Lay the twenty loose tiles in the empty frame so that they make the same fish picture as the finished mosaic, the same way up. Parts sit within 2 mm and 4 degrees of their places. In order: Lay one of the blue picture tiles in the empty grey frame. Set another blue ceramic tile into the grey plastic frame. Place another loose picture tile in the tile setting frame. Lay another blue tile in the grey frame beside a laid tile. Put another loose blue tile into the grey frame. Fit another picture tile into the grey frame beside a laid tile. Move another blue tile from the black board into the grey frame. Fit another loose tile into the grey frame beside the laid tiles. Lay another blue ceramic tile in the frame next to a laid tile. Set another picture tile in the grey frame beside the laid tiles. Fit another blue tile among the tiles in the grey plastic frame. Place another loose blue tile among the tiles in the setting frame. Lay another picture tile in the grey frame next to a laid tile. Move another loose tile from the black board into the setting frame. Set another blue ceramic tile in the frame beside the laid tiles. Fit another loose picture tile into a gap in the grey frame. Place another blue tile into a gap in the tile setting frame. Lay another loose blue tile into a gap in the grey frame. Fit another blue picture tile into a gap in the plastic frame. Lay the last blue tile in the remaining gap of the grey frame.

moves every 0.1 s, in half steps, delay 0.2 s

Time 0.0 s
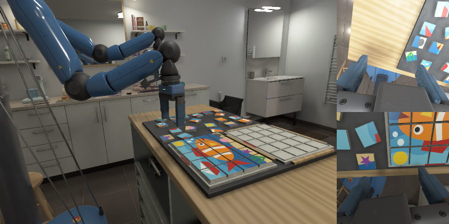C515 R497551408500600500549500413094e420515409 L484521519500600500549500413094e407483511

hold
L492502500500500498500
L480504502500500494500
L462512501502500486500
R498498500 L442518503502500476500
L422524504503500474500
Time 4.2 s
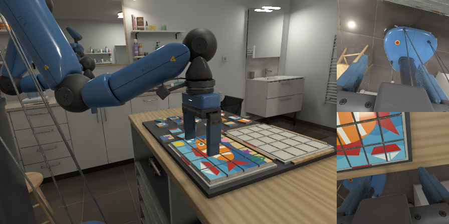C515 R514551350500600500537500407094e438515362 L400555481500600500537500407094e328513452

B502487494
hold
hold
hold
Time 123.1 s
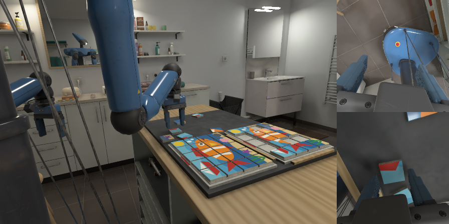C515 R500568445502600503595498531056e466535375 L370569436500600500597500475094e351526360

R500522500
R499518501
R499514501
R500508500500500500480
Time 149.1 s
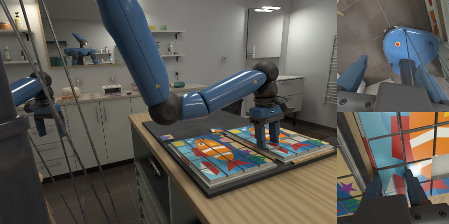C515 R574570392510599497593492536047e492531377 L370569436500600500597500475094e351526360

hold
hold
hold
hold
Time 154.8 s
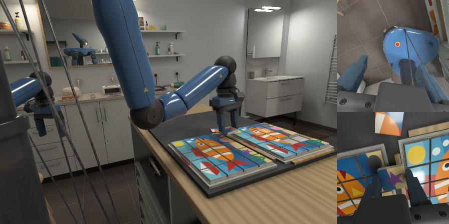C515 R556565415507600500593493535047e484533381 L370569436500600500597500475094e351526360

R631498477
R628498477497498497500
R627498478
R620500479499500496500
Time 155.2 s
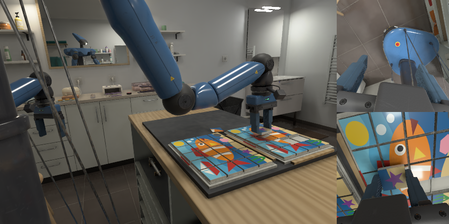C515 R584565410506600497593496536047e507524386 L370569436500600500597500475094e351526360

R601504483
R580508486499500496500
R553508492
R531506496
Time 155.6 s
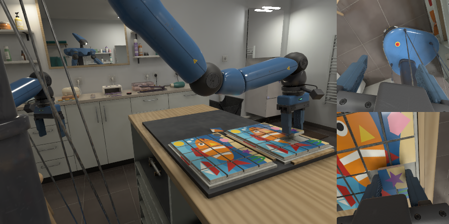C515 R607566406507600496593495536047e525510388 L370569436500600500597500475094e351526360

R514504501
hold
hold
hold
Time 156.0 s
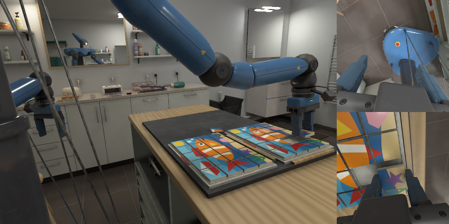C515 R611567405508600496593494536047e529507388 L370569436500600500597500475094e351526360

hold
R500498500
R500502500
R499512501
R499518501
R499516501501500499500
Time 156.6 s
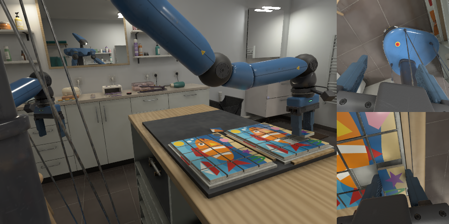C515 R611568405508600496593494536047e529507388 L370569436500600500597500475094e351527360

R499510501
R494504503
R494502503503500506500
R499506501506500516500
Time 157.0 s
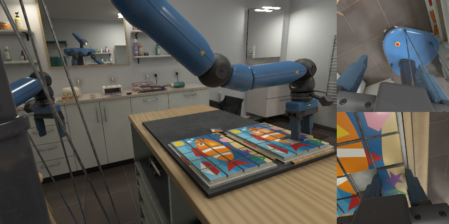C515 R611571406509600497593493536047e528508388 L370569436500600500597500475094e351526360

R500506500506500516510
R500504500504500507509
hold
R500500500500500500500
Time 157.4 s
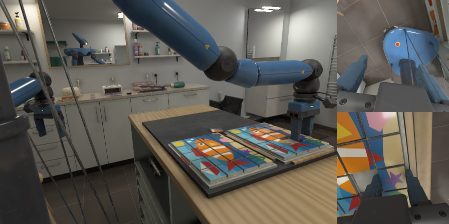C515 R610572406500600500593500536047e533502388 L370569436500600500597500475094e351526360

R500494500
R501484499
R494478503
R483476508500502500500
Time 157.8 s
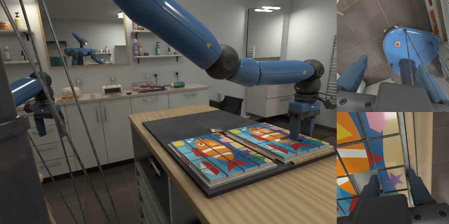C515 R610571406500600500593500536056e533502388 L370569436500600500597500475094e351527360

R467478517497504500500
R448480529497506500500
R427486542497510500500
R407492553494514500500
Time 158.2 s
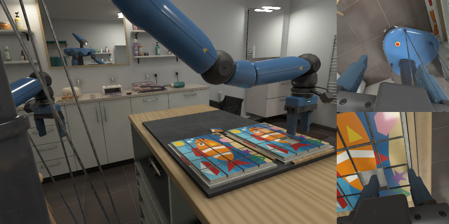C515 R605566409500600499594500534056e526509389 L370569436500600500597500475094e351527360

R397496559494514500500
R391498562496514501500
R390500563496516501500
R391502562496516498500
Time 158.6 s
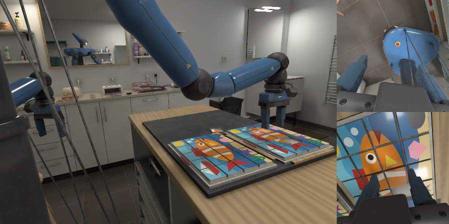C515 R585564420501600496597500525056e510521392 L370569436500600500597500475094e351527360

R393504561496516496500
R394508559500514494500
R406510554502512496500
R423512544499512499500
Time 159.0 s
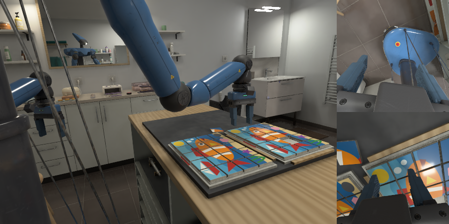C515 R561565433503600493599498513056e494528393 L370569436500600500597500475094e351527360

R445512532499508501500
R465510521498504504500
R483508511
R494504503499502501500
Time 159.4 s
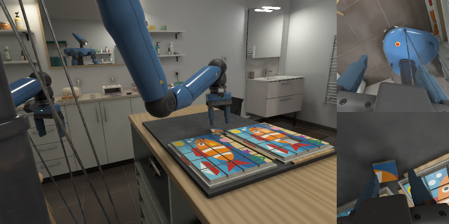C515 R545567442504600492600496506056e487530393 L370569436500600500597500475094e351527360

hold
R500498500
hold
R500504500499500501500
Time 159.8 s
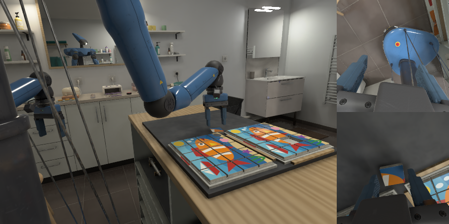C515 R544568442503600491600498505056e487530394 L370569436500600500597500475094e351527360

R499514501496500504500
R499520501
R501520501500498503500
R500516500
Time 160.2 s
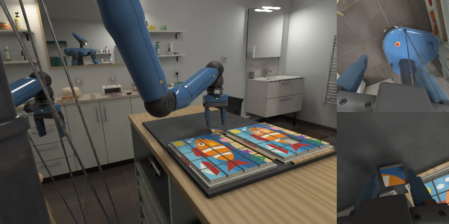C515 R544570443501599489600499505056e488530394 L370569436500600500597500475094e351526360

R500510500500500500500
R500504500499502499480
hold
R500500500500500500500
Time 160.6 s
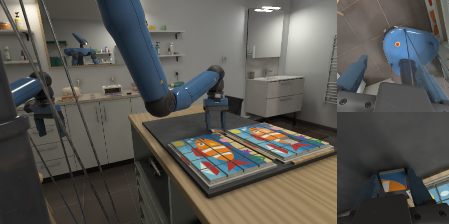C515 R544573443500599489600500505056e488530394 L370569436500600500597500475094e351526360

hold
hold
hold
R500494500
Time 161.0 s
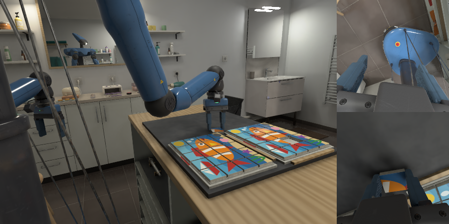C515 R544573443501599489600500505047e488530394 L370569436500600500597500475094e351526360

R500484500503500497500
R504476496506502495500
R512472489506508495500
R526474478506518495500
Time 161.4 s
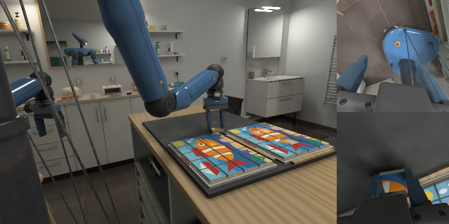C515 R544570443503600491600498504047e487530393 L370569436500600500597500475094e351527360

R545478466505528493500
R564484455503538494500
R580488442500550497500
R589492434499556501500
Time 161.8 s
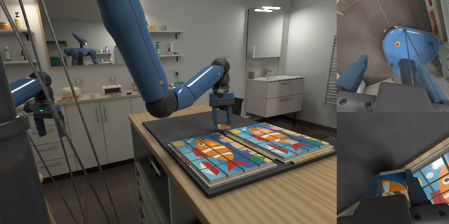C515 R554565436505600494598494484047e490529392 L370569436500600500597500475094e351527360

R592496432499558501500
R592498432499558499500
R593498433500558497500
R593498433503558494500
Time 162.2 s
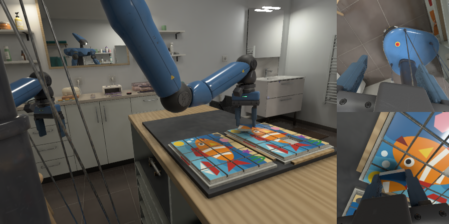C515 R574565421501600492582494443047e504524391 L370569436500600500597500475094e351526360

R589498434502556493500
R579500441502550493500
R566500453503542494500
R545502466502530496500
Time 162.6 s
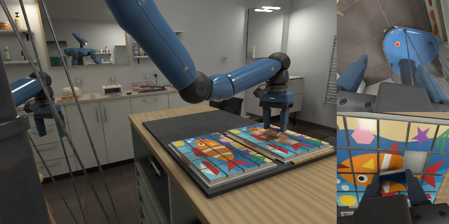C515 R594565407502600493551493414047e517517388 L370569436500600500597500475094e351526360

R529504479500518497500
R515504489499510499500
R504502496500504500500
hold
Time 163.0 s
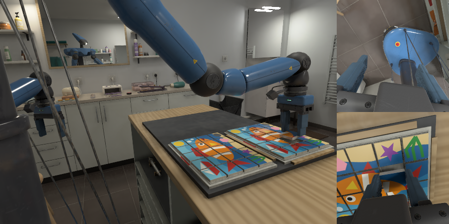C515 R601566402502600493536493407047e523513386 L370569436500600500597500475094e351526360

hold
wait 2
R501508501498500504500
R501516501498500507500
R499516501498500504500
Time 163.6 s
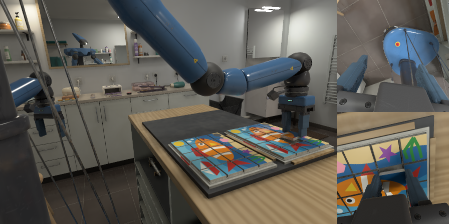C515 R601566402502600493536493407047e523512386 L370569436500600500597500475094e351527360

R499512501
R496506501
R494502503
R496504501506500503500
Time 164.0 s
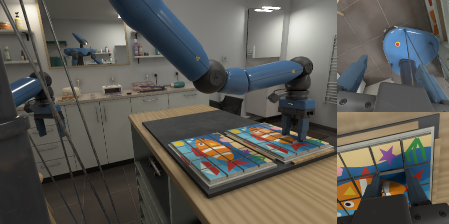C515 R601569402499600492536493407047e524512387 L370569436500600500597500475094e351527360

R497506500514500506510
R500504500510500505509
hold
R499502501
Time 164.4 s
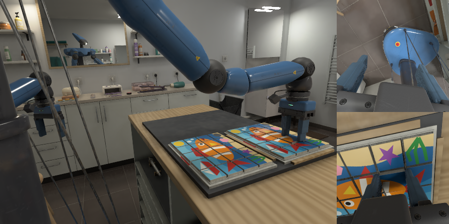C515 R601570402496600498536500407047e525511385 L370569436500600500597500475094e351526360

hold
R499490499
R500480497501500499513
R509474495
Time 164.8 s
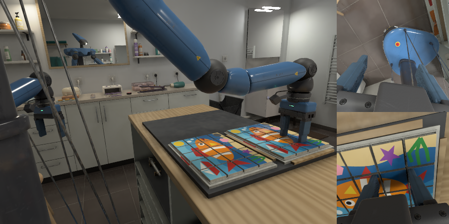C515 R601570402496600498536499407056e525511385 L370569436500600500597500475094e351527360

R517476489
R533482480501500499500
R545492475
R549496471502500496500
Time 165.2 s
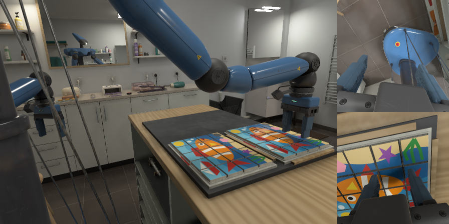C515 R603565400497600499536500407058e528508384 L370569436500600500597500475094e351527360

R545500472
R533502480500500497500
R522500488500500497500
R509500495
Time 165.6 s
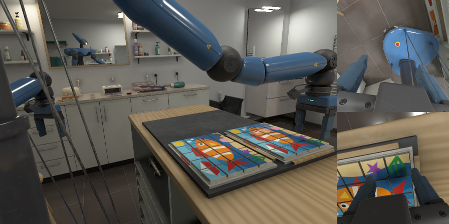C515 R614565394499600500536500407070e536500382 L370569436500600500597500475094e351526360

hold
hold
R488494505501500499524
R475486512
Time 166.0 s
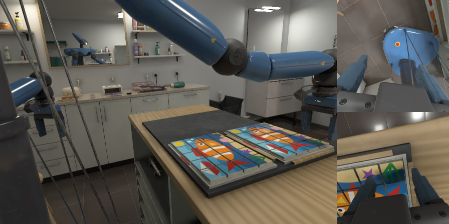C515 R615565393500600500536500407070e537499382 L370569436500600500597500475094e351526360

R460484521502500496500
R441484530502500493500
R419482539503500492500
R406480546506500492500
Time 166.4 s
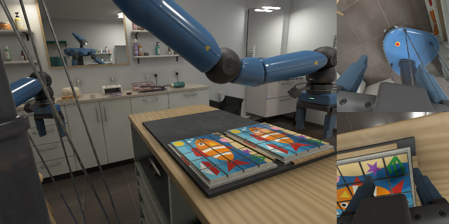C515 R609562397503600501536500407090e526510383 L370569436500600500597500475094e351527360

R396476550506500492500
R395472551505500490500
R395472551505500490500
R399474550506500492500
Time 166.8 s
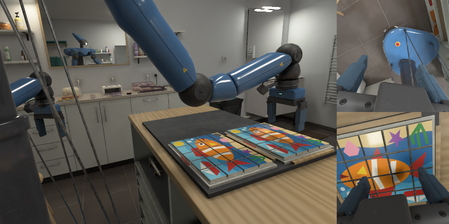C515 R588557407510599505536501407094e506524384 L370569436500600500597500475094e351527360

R413476542505500493500
R432482533505500493500
R455488522503500494500
R474492513
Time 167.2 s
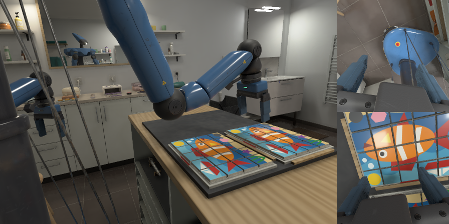C515 R567551416517598508536502407094e491531383 L370569436500600500597500475094e351527360

R487496507
hold
hold
hold
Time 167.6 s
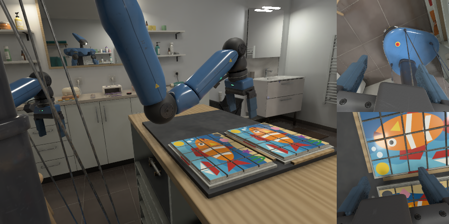C515 R562550419519598509536502407094e488532383 L370569436500600500597500475094e351527360

R507492493502500496500
R518484487503500492500
R529478476502500490500
R541472468500500492500
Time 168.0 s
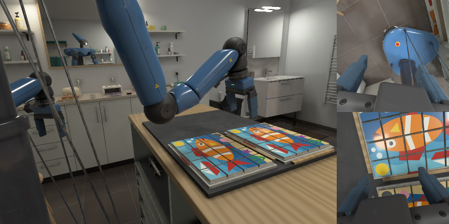C515 R564548417522597510536502407094e488532382 L370569436500600500597500475094e351526360

R545468464499500493500
R544470465499500493500
R531478474499502496500
R518486484
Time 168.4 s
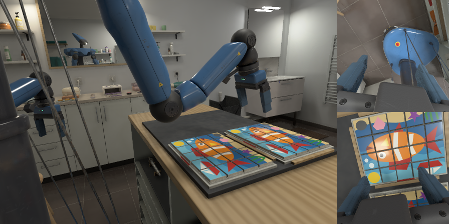C515 R573542410528596510537500407094e494530382 L370569436500600500597500475094e351526360

R507492493
R501496499
hold
R500500500
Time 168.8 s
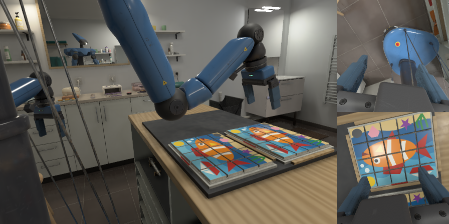C515 R576540408528595510536499407094e496529382 L370569436500600500597500475094e351527360

hold
hold
hold
hold
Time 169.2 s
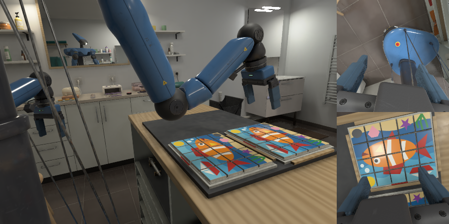C515 R576540408528595510536499407094e496529382 L370569436500600500597500475094e351527360

hold
hold
hold
